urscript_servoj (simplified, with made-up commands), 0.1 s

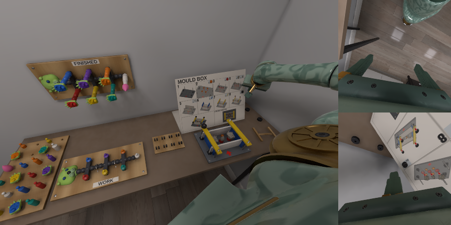R joints 57 102 -74 87 72 -55 88, 347 -772 182, 27 -58 -77, 90 43 0, 0. L joints 13 117 -46 135 98 -50 130, 252 436 130, 1 -2 -100, -99 13 -2, 110. Torso joints 342. Base. Head -36 44. Camera 131 -48 582, 58 -42 -70, -59 -81 0
right: servoj([0.9886, 1.7732, -1.2942, 1.5216, 1.2522, -0.9550, 1.5367])
right: rq_move(255)
left: servoj([0.2322, 2.0434, -0.8026, 2.3569, 1.7028, -0.8802, 2.2669])
left: rq_move(0)
set_torso([0.342])
set_base([0.000, 0.000, 0.0000])
set_head([-0.6250, 0.7718])

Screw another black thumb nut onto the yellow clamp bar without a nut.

right: servoj([0.9786, 1.7899, -1.3142, 1.5157, 1.2731, -0.9202, 1.5290])
left: servoj([0.2330, 2.0442, -0.8040, 2.3582, 1.7015, -0.8789, 2.2673])
